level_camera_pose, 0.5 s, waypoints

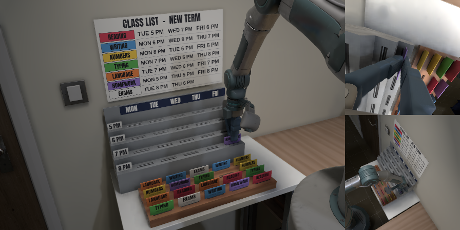R 215 508 937, -1 100 4, 34 4 -94, 1. Camera 591, -3 39 92, 100 7 0
R554627484499600504534504406001

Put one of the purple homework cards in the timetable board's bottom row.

R554627484499600504535504406010
